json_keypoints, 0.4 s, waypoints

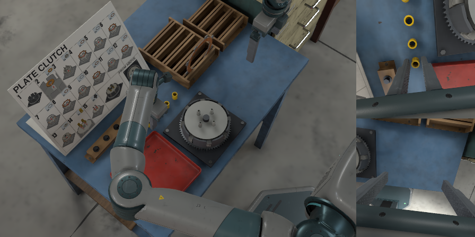R 511 -244 979, 0 0 -100, 0 -100 0, 128. L 672 133 802, 0 0 -100, -100 -1 0, 27. Camera 191 574 2140, 28 -34 -90, -77 -63 0
{"right": {"points": [511.3, -244.4, 1098.8, 511.1, -170.4, 978.8, 511.1, -318.4, 978.8]}, "left": {"points": [671.6, 132.4, 922.2, 648.2, 132.3, 802.1, 695.4, 132.7, 802.2]}}

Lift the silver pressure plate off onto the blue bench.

{"right": {"points": [512.3, -223.0, 1093.7, 512.9, -168.9, 973.8, 511.0, -276.9, 973.7]}, "left": {"points": [671.3, 132.6, 934.3, 647.9, 132.6, 814.3, 695.1, 133.0, 814.4]}}
